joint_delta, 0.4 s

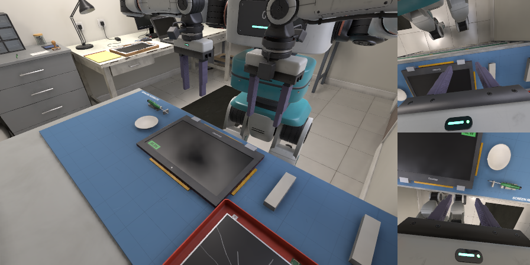R joints 101 54 -88 140 -78 92 -86, 283 -180 136, 0 0 -100, -12 -99 0, 70. L joints 113 31 -101 126 -73 80 -95, 315 87 136, -1 0 -100, 12 99 0, 70. Torso joints 357. Base. Camera 793 226 443, -63 -48 -61, -59 80 -2

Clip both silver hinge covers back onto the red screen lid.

done
